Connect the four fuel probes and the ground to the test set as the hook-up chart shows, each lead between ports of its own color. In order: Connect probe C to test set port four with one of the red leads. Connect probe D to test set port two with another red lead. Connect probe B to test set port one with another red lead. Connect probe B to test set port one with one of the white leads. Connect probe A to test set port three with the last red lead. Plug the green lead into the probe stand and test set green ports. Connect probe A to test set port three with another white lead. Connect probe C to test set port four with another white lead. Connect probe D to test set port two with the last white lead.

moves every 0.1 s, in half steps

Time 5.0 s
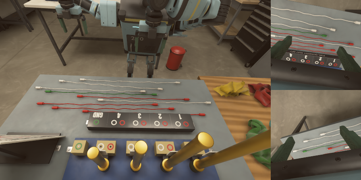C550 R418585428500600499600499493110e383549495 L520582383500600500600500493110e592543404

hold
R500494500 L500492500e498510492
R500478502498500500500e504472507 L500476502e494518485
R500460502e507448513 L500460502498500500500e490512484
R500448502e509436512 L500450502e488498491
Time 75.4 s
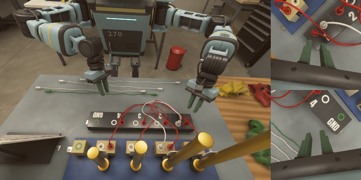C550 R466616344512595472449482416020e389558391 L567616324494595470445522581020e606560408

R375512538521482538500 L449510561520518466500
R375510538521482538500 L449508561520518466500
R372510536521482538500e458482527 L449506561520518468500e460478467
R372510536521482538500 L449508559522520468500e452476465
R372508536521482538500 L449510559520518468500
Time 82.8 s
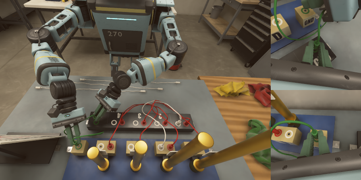C550 R450628288526564428406500466012e392579390 L458630316445564446430500571012e554583384

R500520498 L498520498
R500520496 L498520498
R500520498 L500520500
R498528502 L502526500
R498534502 L502532502
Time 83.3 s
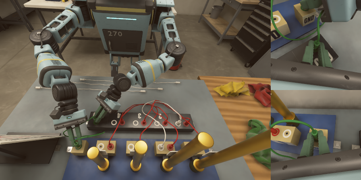C550 R451630287526562426406500466012e393581390 L458633315444562445430500571012e553586385

R496538504 L502536502
R496536504 L502534502
R496530504 L502528502
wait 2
R496512504 L502512502
R496498504 L502500502
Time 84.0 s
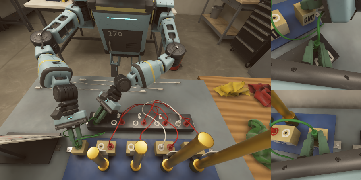C550 R451632287527562426406500466012e393582390 L458634315444562445430500571012e554587385

R496496504 L502496502
R496494504 Le498486498
hold
hold
R500498502500500500500 L500498502
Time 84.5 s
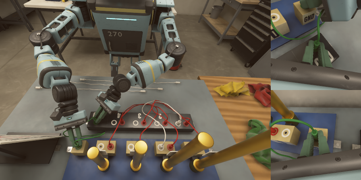C550 R451632287526564428406500466012e393581390 L458634315445564447430499571012e553585385

hold
hold
hold
hold
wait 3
R500498500500500500510 L500500500500500500510
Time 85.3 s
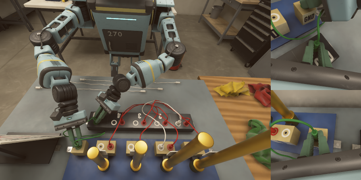C550 R451632287526564428406500466013e393581390 L458634315445564446430500571013e553585385

R500500500500500500508 L500500500500500500508
R500502502
R494492516 L512490512502502496500
R487468538502500502500 L530470528504504492500
R479446556506496508500 L545448541508508480500
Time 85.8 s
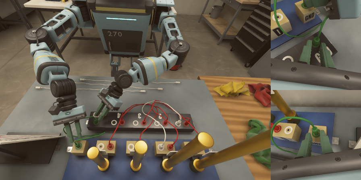C550 R449627292526565428406499466020e388579392 L462629319447567449431502573020e557583384

R479442564512490516500 L551438549514514466500
R477446564516484522500 L551440551519518456500
R473458560520482526500 L551452551521518452500
R461470563522480528500 L549466551521518454500
R449480569526476532500e468454520 L549478551519518458500
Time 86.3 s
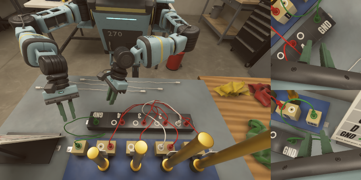C550 R440615309519580443414485451020e377567397 L476616333472590467447514584020e561564384

R431494575528474536500e464462525 L547490549517516462500
R419504577529474538500e462468529 L543498545516514466500
R411512579531472538500 L543504543516512468500
R407512581531472538500 L545504545514512468500
R405516583531472538500 L545510547514514466500
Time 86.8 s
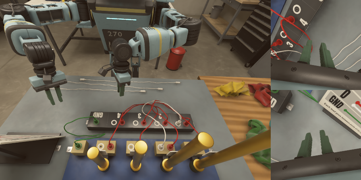C550 R417616330499594467436474427020e366559405 L488617345498598481463517591020e560557384

R405512581531472540500 L545510547516514466500e490480502
R405512581531472540500 L545510545516512468500
R405510579531474540500 L545510545514512468500
R403516579531474540500 L543514543514512468500
R403518579531472540500e472496532 L539514539514512470500
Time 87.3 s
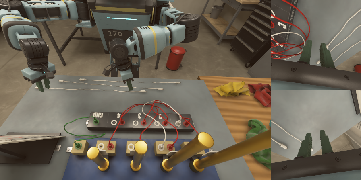C550 R392619350470595488466478409020e358557414 L499620357525596492479514597020e558553385

R405530579531474538500e472498534 L543524543514514468500
R407538575529474538500 L551536549515516462500
R411548571527476536500 L551546549517516458500
R413564569526478534500 L545560545517516458500e456512495
R427556557522480530500 L534552534514514466500e454504497
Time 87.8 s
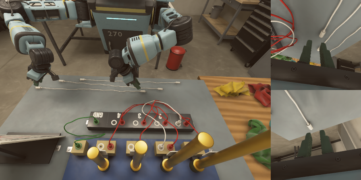C550 R368631369442582500492494400020e350560423 L512632369557582499496504600020e551556383

R447542543516484522500 L526540524510510476500e468506498
R470524524510492512500 L516524514506506486500
R488510510 L508510506504502494500
hold
hold
R498502500 L500502500
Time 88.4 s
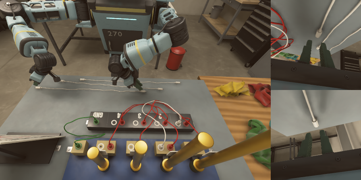C550 R362636373436577501498500400020e349562425 L515636371564577500500500600020e547558383

R490518498500500502500 L508518504
R480536496 L518536506
R480540496 L518542504500498500500
R486536498 L512536502
R492528500498498500500 L506528502
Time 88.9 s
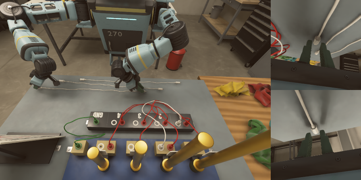C550 R358643373436577502498500400020e349565425 L518644372564577501499500600020e548562383

R498522500 L502520502498500500500
R500512500 L500512502
L500504500
hold
R500502500500500500480 L500502500500500500480
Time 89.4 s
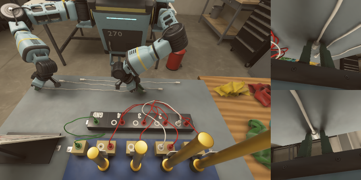C550 R358646373436576500499500400020e349566424 L518646372564577500499500600020e548564383

hold
hold
hold
hold
hold
R512474498498504494500 L488474496494494508500
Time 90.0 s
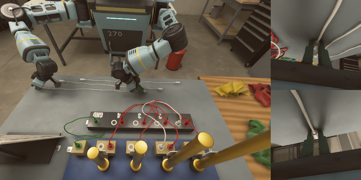C550 R358646373436577501499500400012e349566424 L518646373564577500499501600012e548564383

R528442498496506488500 L476442494486486518500
R552416491492508480500 L472416486478478526500
R572412487490510476500 L480416478474474530500
R596430473488512472500 L501434460474474530500
R613456458488512468500 L521460448476476528500
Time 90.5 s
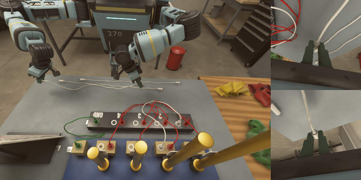C550 R377626369453588498489492401012e349560425 L514627366543590494476518595012e559551385

R623474450488514468500 L537478439478478526500
R627480448486514466500e541486445 L545484433478478526500
R629484450486514466500e543488447 L549486431476478526500e574494525
R627482448486514466500e543492449 L549486431476478526500e568496529
R627482448486514466500e547498451 L549484431476478526500
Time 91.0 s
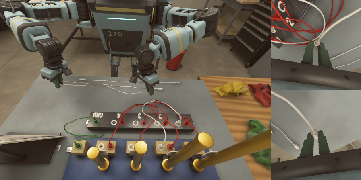C550 R411621356481598491473486405012e360557411 L526623348523596482451528583012e578549391

R627482448484514466500e549500453 L549486431476478526500
R627482448484512466500 L549486431476478528500
R625482448484512466500 L549486431476478528500
R625478446484514466500 L549484431476478526500
R625480446486514468500 L549486431476478524500
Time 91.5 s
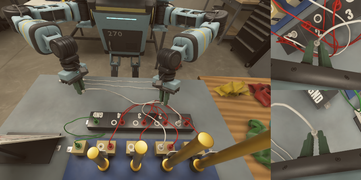C550 R445616342509597478456484411012e374559399 L539618330504593464428528564012e593553398

R625480446486514468500e559508463 L549484429476478526500
R625480446484514466500e562508465 L551482429476478526500
R623478444482514466500e562512469 L551482431476478526500
R623478444484514468500e568516471 L549482431476478526500
R623476444484514468500e574516473 L549482429476478526500
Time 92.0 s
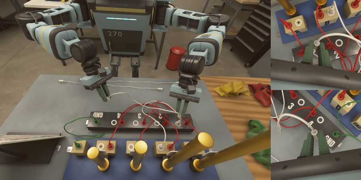C550 R479610329533587464441489420012e392561390 L552613310492583445411519542012e600558403

R623480444484514466500e576520475 L549486431476478526500
R621492446482514466500 L547490431476478526500
R613510448482514466500 L543500431476480524500
R581552459484512472500 L531522432478482522500
R546592473488510478500 L515546438482484518500e474536476
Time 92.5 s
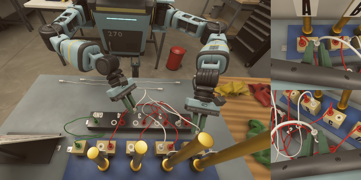C550 R507615317550570449430498428012e411571385 L563615292486568428403503522012e601565403

R518594486492506484500 L501550454488488512500
R504570494494504490500 L496536472494494506500
R498538498 L498520490498498502500
R498514500
hold
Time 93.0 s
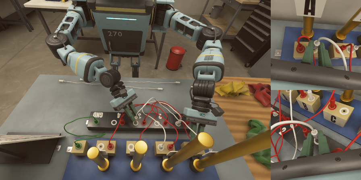C550 R509627316554564445428500430012e413582386 L563621287486564425402500518012e596570399

L500502500
hold
hold
R500508502 L498510500
R498520504 L498524500
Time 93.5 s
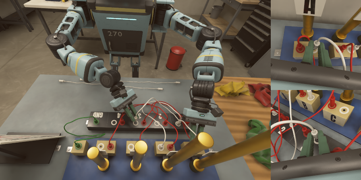C550 R508629316554564445428500430012e413582386 L562623287486564425402500518012e596571399

R498528504 L498530498
R498526500 L498524498
R500522500 L498520498
R502520498 L500520498
R502520498 L500520498
